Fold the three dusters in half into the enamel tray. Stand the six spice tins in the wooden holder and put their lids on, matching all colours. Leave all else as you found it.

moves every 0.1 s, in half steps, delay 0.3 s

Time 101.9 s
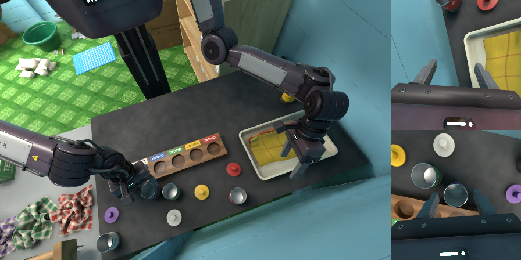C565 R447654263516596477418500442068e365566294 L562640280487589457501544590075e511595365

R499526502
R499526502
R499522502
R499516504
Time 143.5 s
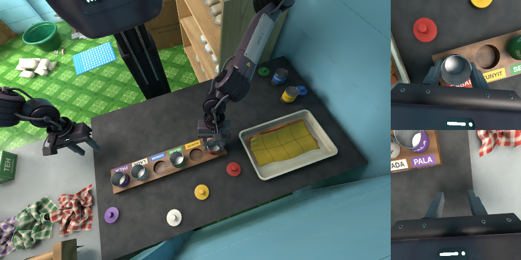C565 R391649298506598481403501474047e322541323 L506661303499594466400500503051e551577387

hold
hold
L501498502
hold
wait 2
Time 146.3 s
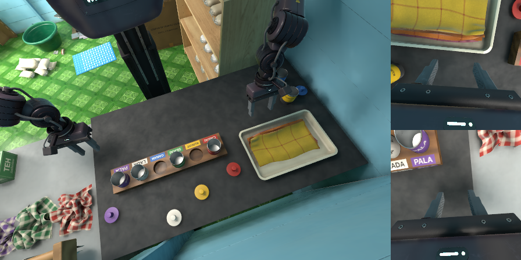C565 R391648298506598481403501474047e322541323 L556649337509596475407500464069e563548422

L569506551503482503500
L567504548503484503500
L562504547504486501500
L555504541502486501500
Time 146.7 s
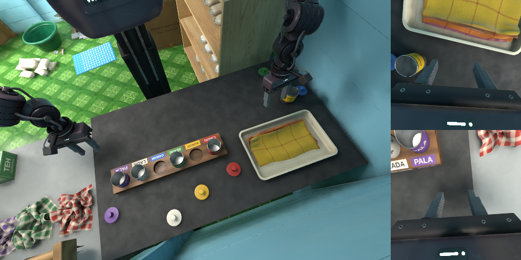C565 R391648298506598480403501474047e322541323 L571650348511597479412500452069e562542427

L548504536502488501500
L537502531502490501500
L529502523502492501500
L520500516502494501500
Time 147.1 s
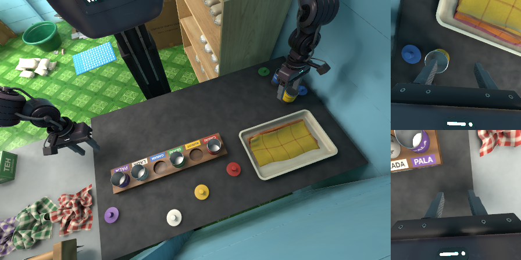C565 R391648298506598480403501474047e322541323 L585652358512598482418500443072e562539429

L508500509
hold
hold
hold
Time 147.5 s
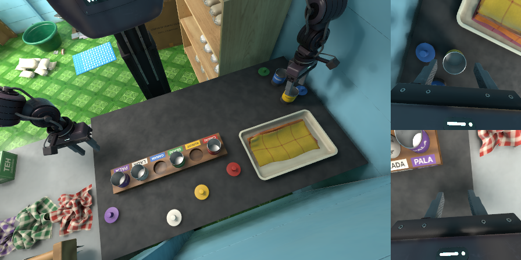C565 R391648298506598480403501474047e322541323 L591652362512598484421500438072e562538429

hold
hold
L496498499
hold
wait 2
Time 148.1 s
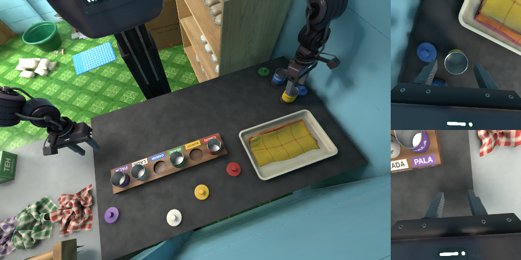C565 R391648298506598480403501474047e322541323 L591652362512598484421500438072e562539429

L498506501
L499516502
L499524502
L500526500
L500528500
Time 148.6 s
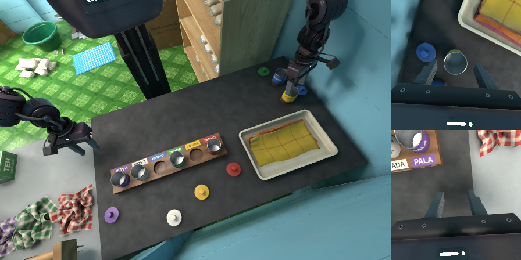C565 R391648298506598480403501474047e322541323 L591654362512598484421500438072e562540428

L498528501
L498524501
L499520502
L499510502
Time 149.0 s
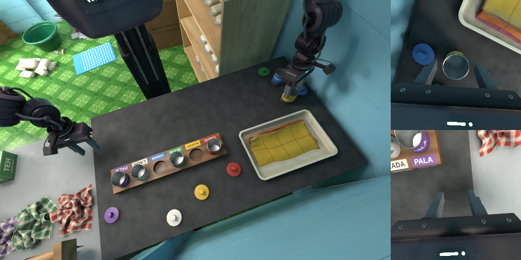C565 R391648298506598480403501474047e322541323 L591660362512598484421500439072e562544426

hold
hold
L498498501500500500472
hold
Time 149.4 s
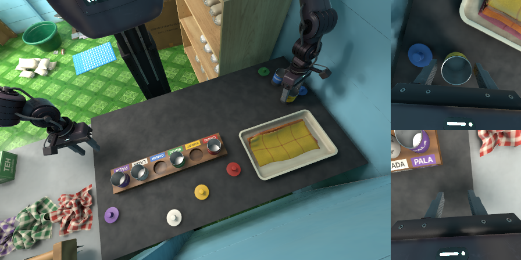C565 R391648298506598480403501474047e322541323 L591664362512598484421500439072e562546426

hold
hold
hold
hold
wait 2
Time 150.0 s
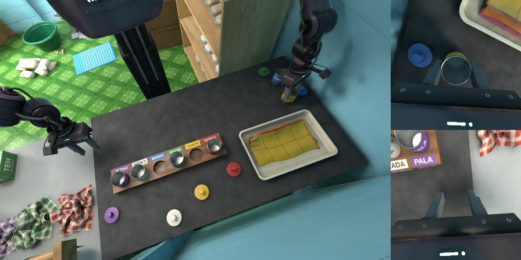C565 R391648298506598480403501474047e322541323 L591664362512598484421500439051e562546426

L498488499499500498490
L498478501
L496470501500500500500
L496464501
L492458500
L488456497
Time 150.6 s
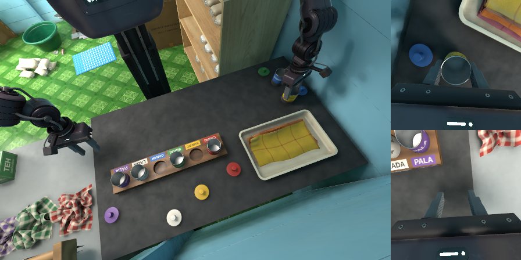C565 R391648298506598480403501474047e322541323 L591661362513598484421500439051e562543427

L470468489500506500500
L449484481500510500500
L434494475500514500500
L427496471500516500500
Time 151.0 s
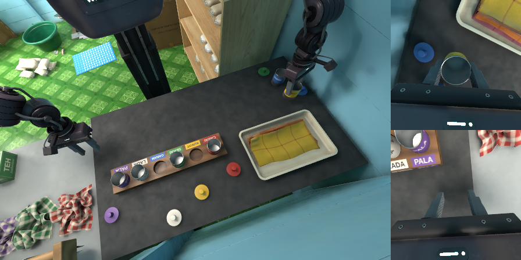C565 R391648298506598480403500474047e322541323 L589652361513598484421500439051e562538429

L423498470500516500500
L423500470500516500500
L423500472500516500500
L423498470500516500500
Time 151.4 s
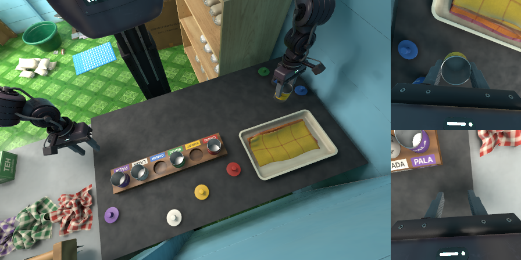C565 R391648298506598481403501474047e322541323 L574651355511598483415500448051e562540428

L423498470500516500500e504526478
L423498470500518500500e504528472
L423498470500518500500
L423500472500516500500
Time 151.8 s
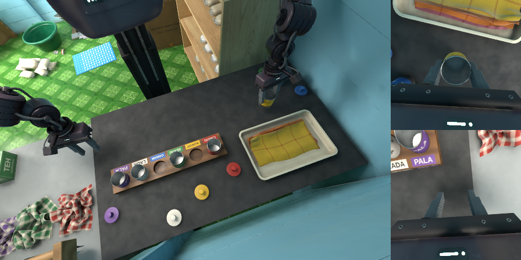C565 R391648298506598480403501474047e322541323 L557651348509598482409500459051e562546424

L425500470500516500500
L423500470500516500500
L423498472500516500500
L425498472500516500500
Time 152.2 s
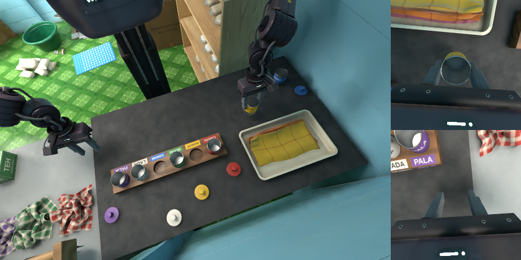C565 R391648298506598481403501474047e322541323 L541651341506598481404501471051e562554417

L425500470500516500500
L425500470500516500500
L425500472500516500500
L423498472500516500500e478536438
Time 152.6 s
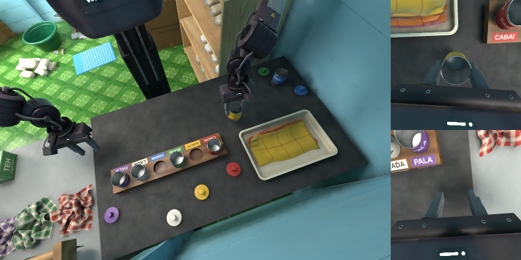C565 R391648298506598480403501474047e322541323 L524651334504598480401501484051e560564407

L423498470500516500500
L426500468500516500500
L431500464500514500500
L435500457500514500500
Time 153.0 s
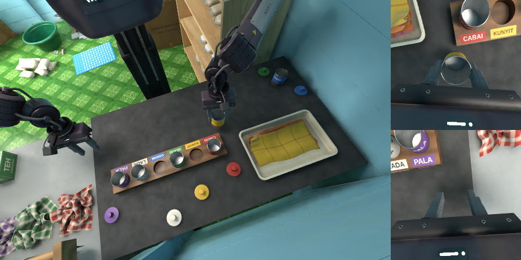C565 R391648298506598480403501474047e322541323 L507651328501598480400501496051e555572394

L440500450500514500500e466508422
L446500447500512500500e470496423
L466500445499508502500e473496440
L486500446499506502500
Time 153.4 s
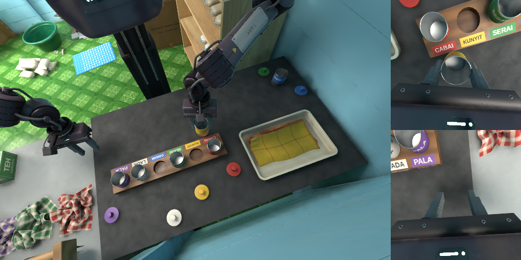C565 R391649298506598481403501474047e322541323 L492652318499598480400501508051e547578378

L507500448
L514500452
L513502462
L510506474
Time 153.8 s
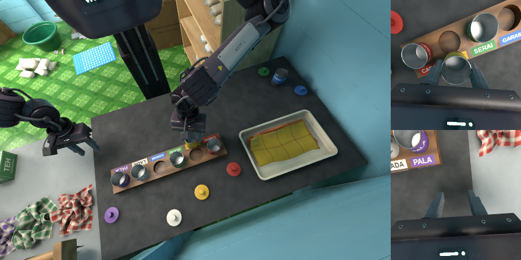C565 R391649298506598481403501474047e322541323 L485652306498598481401500514051e542577368

L506510485
L504512495
L502508501
hold
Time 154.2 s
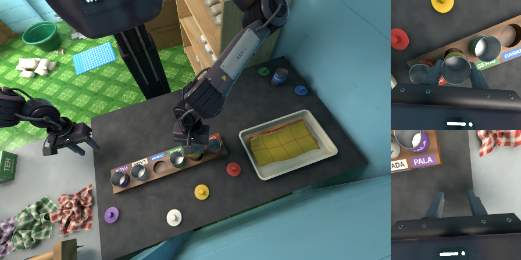C565 R391649298506598481403501474047e322541323 L488653297498598481401500513051e540577365

hold
hold
hold
hold
L503498505
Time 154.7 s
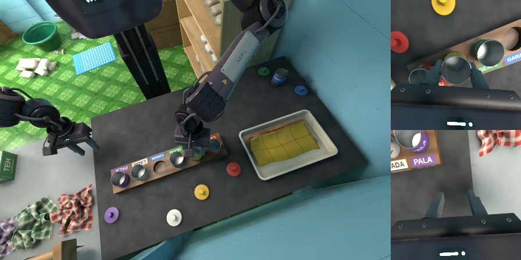C565 R391649298506598481403501474047e322541323 L488655297498598480401500514051e540577365

hold
hold
L501500502
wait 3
L501500502
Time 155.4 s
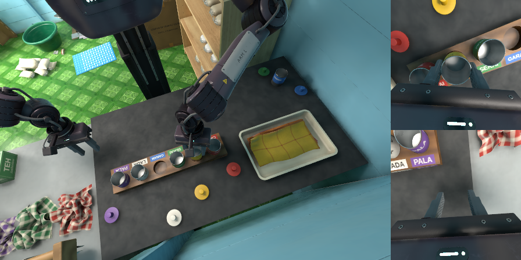C565 R391649298506598481403501474047e322541323 L489655297498598480401500514051e540577365

hold
L501502502
L501504502
L501506502
L501508502
L501510502
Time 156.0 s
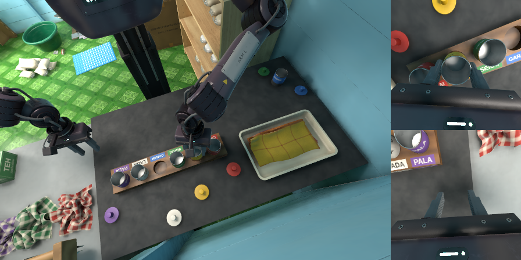C565 R391649298506598481403501474047e322541323 L489656297498598481401500514051e540577366

L501512502
L499512502
L499512502
L501510502
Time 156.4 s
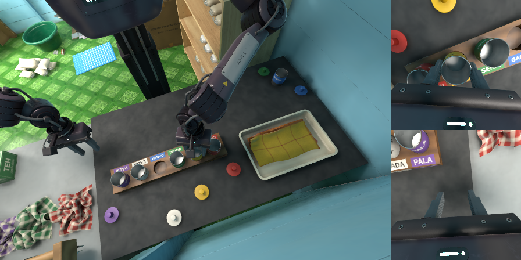C565 R391649298506598481403501474047e322541323 L489659297498598481401500514051e540578366

L501508502
L501504502
L501502504
hold
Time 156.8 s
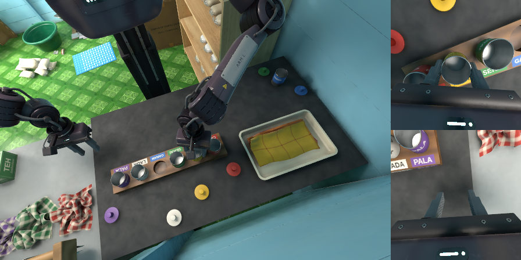C565 R391649298506598481403501474047e322541323 L489661297498598480401500514051e539579366

hold
L501502502500500500510
L501500502500500500509
hold
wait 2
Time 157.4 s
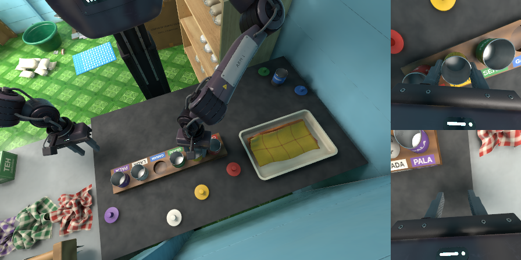C565 R391649298506598481403501474047e322541323 L489661297498598480401500514051e539579366

hold
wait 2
L499488502
L499476502
L501466502
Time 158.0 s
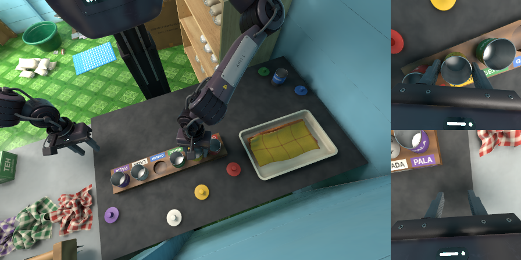C565 R391649298506598481403501474047e322541323 L489661297498598480401500514060e539579367

L501460502
L505452504e509480490
L511452512500498500503e517470490
L529466529500492500500e533462507
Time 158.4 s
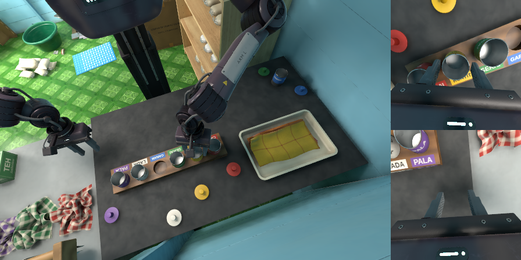C565 R391649298506598481403501474047e322541323 L489655297498598480401500514060e540577366

L547484547500488500500e545468533
L560496559500486500500e545478554
L565500562502486501504
L565500562500484500500
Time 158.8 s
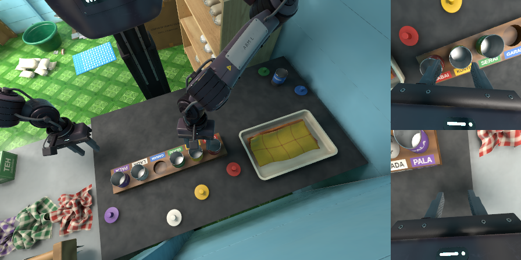C565 R391649298506598481403501474047e322541323 L495647303499598480400501508060e548570369

L565502562500484500500
L565502562500486500500
L565500564500486500500
L565500562500484500500
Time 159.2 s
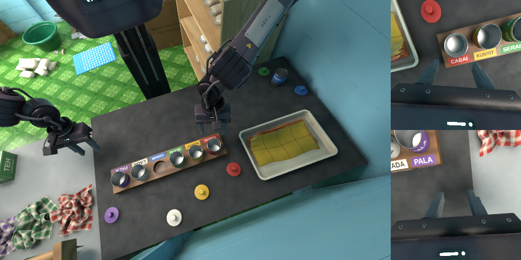C565 R391649298506598481403501474047e322541323 L509648316501598480400501496064e557566385

L565500562500484500503
L565502562500484500500
L565502562500484500500
L564500562499486502500
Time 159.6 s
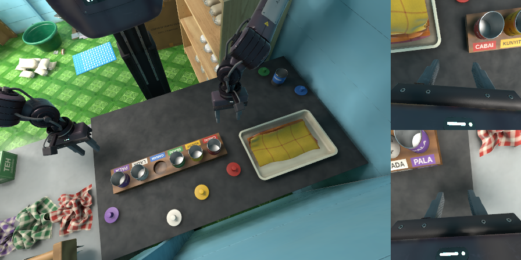C565 R391648298506598481403501474047e322541323 L524648330504598481401501485064e562559403

L565500562500486500500
L565500562500484500500
L564500562500484500503
L563500564500484500500
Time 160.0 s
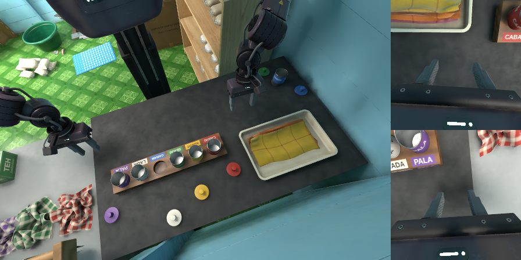C565 R391648298506598481403501474047e322541323 L538648343506598481404500473067e563548419

L565502564500484500500
L565504562500486500500
L564506562500486500500
L564506562498484499500
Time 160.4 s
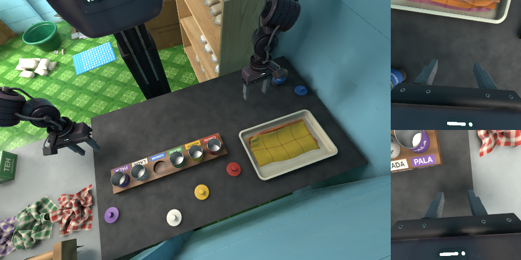C565 R391648298506598480403501474047e322541323 L553649357508598482408500461070e561537430

L564506562498484499500
L562506561500486500500e487480523
L558506558500486500500e488486520
L552504550500486500500
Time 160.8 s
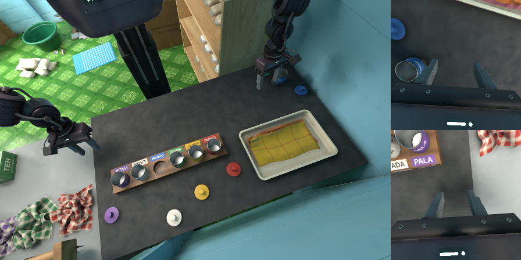C565 R391648298506598480403501474047e322541323 L567650371510598482413500451070e559528436

L545504548500488500500
L539502538501490498500
L531502532501492498500
L524502526500494500500
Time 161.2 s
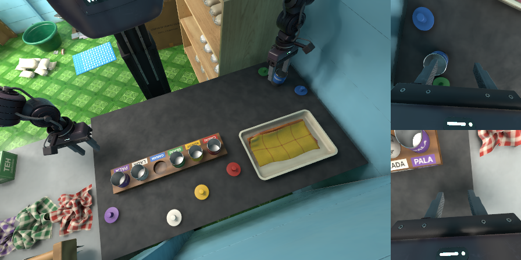C565 R391648298506598480403501474047e322541323 L579652382511598483418500442070e556525439

L515500519
L507498510500498500500
L501498504
hold
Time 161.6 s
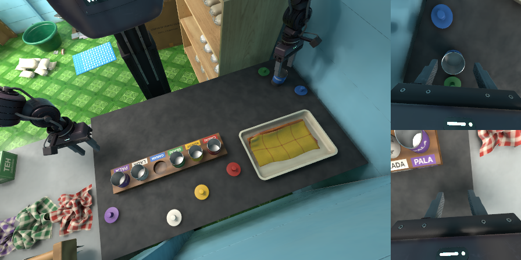C565 R391648298506598480403501474047e322541323 L585652388512598484421500439070e556524440

hold
hold
hold
L496498499
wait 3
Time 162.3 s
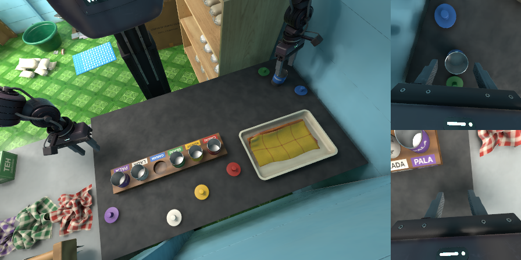C565 R391648298506598480403501474047e322541323 L585652388512598484421500438070e556524440

L498506499
L498512499
L498518501
L498522499
L500524500
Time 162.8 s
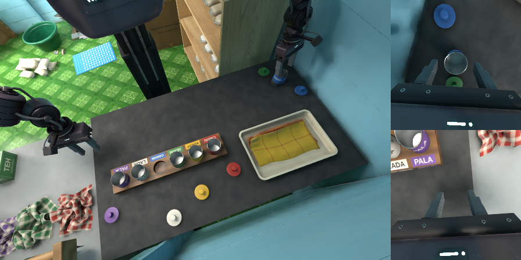C565 R391648298506598480403501474047e322541323 L585653388512598484421500438070e556525439

L499524502
L498524501
L498522501
L499518502
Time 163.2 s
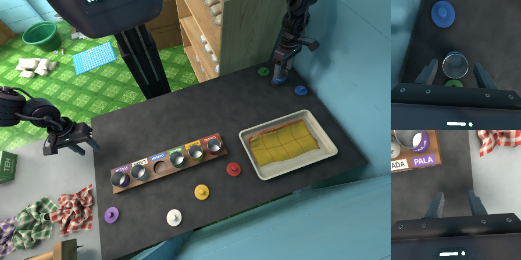C565 R391648298506598480403501474047e322541323 L586658387512598484421500438070e558529437

L498512499
L498506499
hold
hold
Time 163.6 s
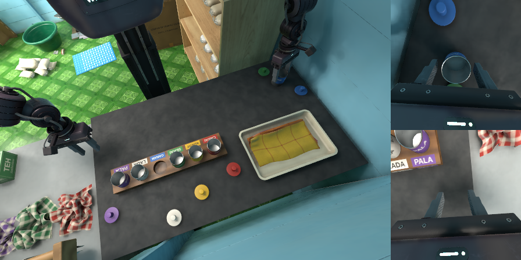C565 R391648298506598480403501474047e322541323 L585663387512598484421500438070e559532435

L498498501501500498473
hold
L499498502500500500500
hold
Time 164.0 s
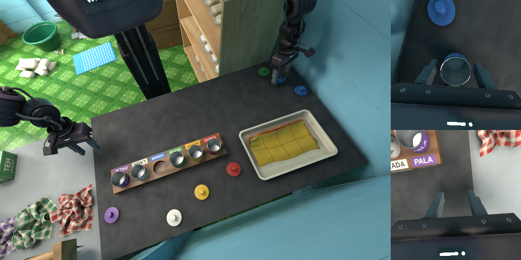C565 R391648298506598480403501474047e322541323 L585664387512598484421500438070e559532435

hold
hold
hold
L498498501500500500490
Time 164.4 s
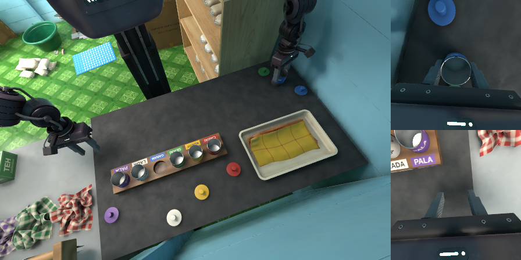C565 R391648298506598480403501474047e322541323 L585664387512598485421500438051e559532435

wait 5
L498490499
L498482499
L496474499
L494466498
L496460499
L491460495
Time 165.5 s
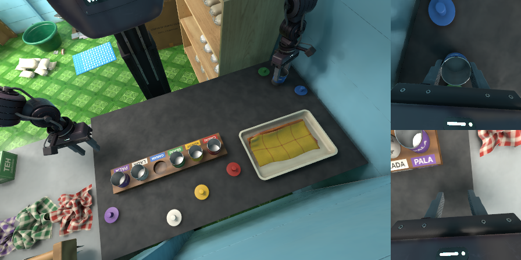C565 R391648298506598480403500474047e322541323 L585661387512598485421500438051e558530436

L478466490500504500500
L466478482500508500500
L452490472500510500500
L441496465500510500500
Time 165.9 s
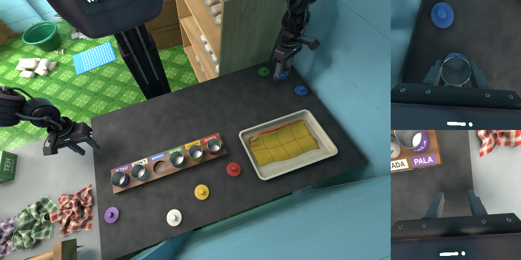C565 R391648298506598480403500474047e322541323 L584653386513598484421500439051e556524439

L432498460500512500500
L427498458500514500500
L425498458500516500500
L427500458499516502500
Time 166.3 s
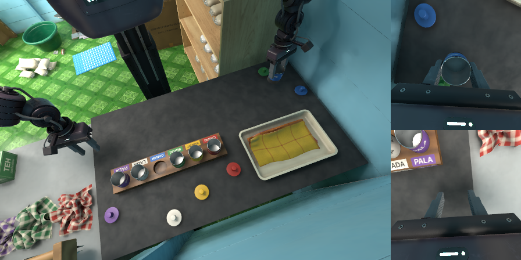C565 R391648298506598480403501474047e322541323 L573651379511598484417500445051e557526438

L427500458499514502500
L427498458500514500500
L427498458498514499500
L427500458498514499500
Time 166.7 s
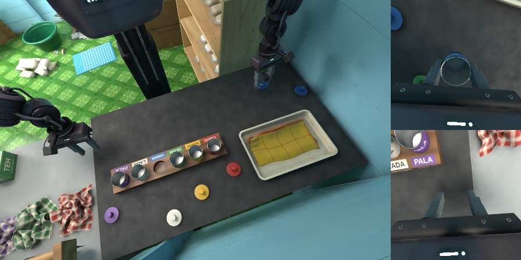C565 R391648298506598480403501474047e322541323 L557651370509598482411500455051e559531435

L427500458500514500500
L427498458500514500500
L427498458500514500500e508552450
L427498456500514500500e506552441
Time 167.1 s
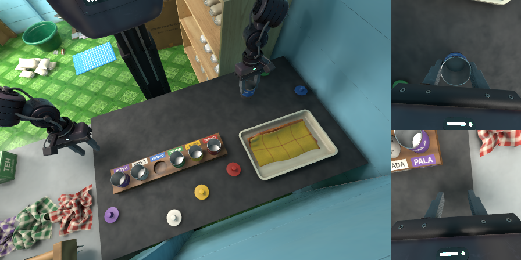C565 R391648298506598480403501474047e322541323 L540651360507598481406500465051e562540428

L429498457500514500500
L428500461500514500500
L429500459500514500500
L427500458500514500500
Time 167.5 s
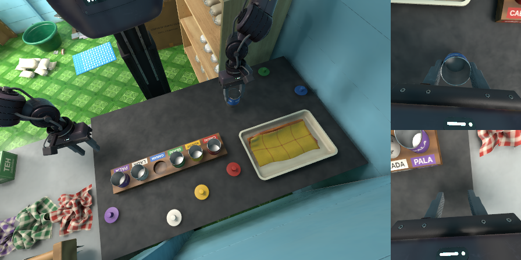C565 R391648298506598480403501474047e322541323 L524651350505598481403500476051e563552417

L427498458500514500500
L429498459500514500500
L429498459500514500500
L427498458500514500500e466538415
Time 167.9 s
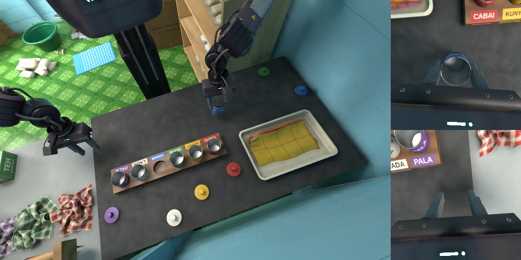C565 R391648298506598481403501474047e322541323 L508651341503598480401500486051e560564401

L427498458500516500500
L429500459500516500500
L428500461500514500500e455512417
L428498461500514500500e458490407
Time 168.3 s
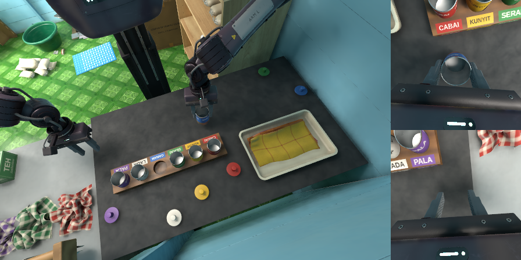C565 R391649298506598481403501474047e322541323 L492651331500598480400500498051e552573383

L429498459500514500500e456480406
L429498459500514500500e450478413
L432498456500512500500e446488428
L435498452499510502500e442496442
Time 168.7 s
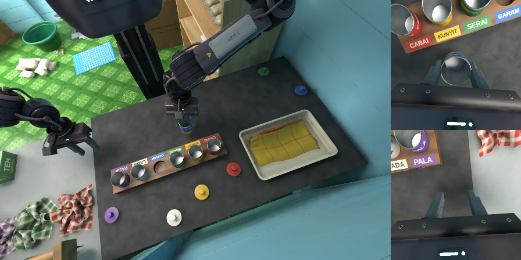C565 R391649298506598480403501474047e322541323 L476651321499598480400500509051e542573364

L438498449498510501500
L442500448498510499500
L448500448500508500500
L456498450499506502500
